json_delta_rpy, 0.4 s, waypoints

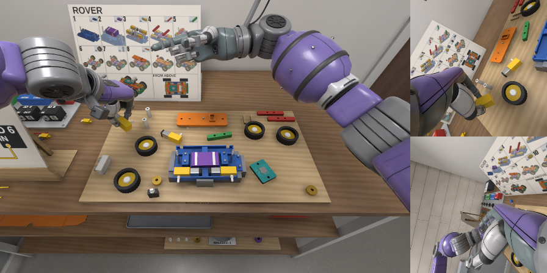R 542 64 1092, -72 67 20, 58 73 -35, 52, tips 15 1 124, 15 92 125, 7 44 75, -10 41 66. L 532 220 903, 6 26 -96, -89 46 7, 4, tips 14 -32 124, 17 -60 126, 7 -44 64, -10 -42 57. Base. Head 0 50. Camera 179 0 1255, 64 0 -77, 0 -100 0

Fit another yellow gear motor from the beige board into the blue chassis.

{"right": {"position": {"x": 0.0, "y": -0.5, "z": 1.8}, "rotation": {"roll": 0.0, "pitch": -0.1, "yaw": 0.0}, "grip": 0.53, "thumb": {"thumb_x": 0.0, "thumb_y": 0.1, "thumb_z": 0.0}, "index": {"index_x": 0.0, "index_y": -0.6, "index_z": -0.1}, "middle": {"middle_x": 0.0, "middle_y": 0.3, "middle_z": -0.4}, "ring": {"ring_x": 0.0, "ring_y": 0.1, "ring_z": -0.5}}, "left": {"position": {"x": -4.2, "y": -10.6, "z": 29.1}, "rotation": {"roll": 8.5, "pitch": -2.9, "yaw": -16.5}, "grip": 0.00, "thumb": {"thumb_x": 6.0, "thumb_y": -27.0, "thumb_z": -11.0}, "index": {"index_x": 3.9, "index_y": 28.4, "index_z": -13.1}, "middle": {"middle_x": 0.0, "middle_y": -0.5, "middle_z": -0.4}, "ring": {"ring_x": 0.0, "ring_y": -0.9, "ring_z": -0.8}}, "base": {"forward": 0.0, "left": -0.1, "turn_left": 0.0}}
